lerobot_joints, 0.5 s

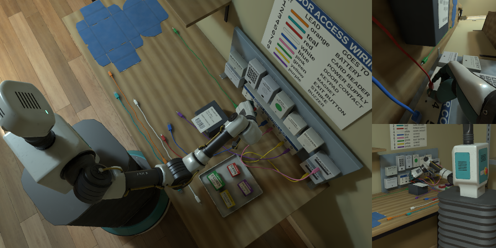R joints 44 22 73 55 -73 -105, 688 -323 66, 73 -13 -67, 11 99 -6, 10, tips 16 30 124, 15 65 125, 6 45 66, -10 41 59, -22 41 53. Torso joints 316. Base. Camera 166 -514 1216, 22 29 -93, 72 -70 -5
{"j1.pos": 44.5, "j2.pos": 22.0, "j3.pos": 73.4, "j4.pos": 54.5, "j5.pos": -73.5, "j6.pos": -105.4, "grip.pos": 10, "thumb_x.pos": 16.4, "thumb_y.pos": 30.1, "thumb_z.pos": 124.0, "index_x.pos": 15.0, "index_y.pos": 64.8, "index_z.pos": 125.2, "middle_x.pos": 6.4, "middle_y.pos": 44.5, "middle_z.pos": 66.2, "ring_x.pos": -9.9, "ring_y.pos": 41.4, "ring_z.pos": 59.5, "little_x.pos": -22.1, "little_y.pos": 40.6, "little_z.pos": 53.5, "t1.pos": 316.4, "forward.pos": 0.0, "left.pos": 0.0, "turn_left.pos": 0.0}

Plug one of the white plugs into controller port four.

{"j1.pos": 36.2, "j2.pos": 25.2, "j3.pos": 90.4, "j4.pos": 52.5, "j5.pos": -74.2, "j6.pos": -92.3, "grip.pos": 9, "thumb_x.pos": 15.2, "thumb_y.pos": 30.0, "thumb_z.pos": 124.5, "index_x.pos": 15.2, "index_y.pos": 64.0, "index_z.pos": 125.7, "middle_x.pos": 6.1, "middle_y.pos": 43.7, "middle_z.pos": 71.9, "ring_x.pos": -9.9, "ring_y.pos": 40.7, "ring_z.pos": 65.2, "little_x.pos": -20.6, "little_y.pos": 38.9, "little_z.pos": 58.4, "t1.pos": 316.4, "forward.pos": 0.2, "left.pos": 0.0, "turn_left.pos": 0.0}
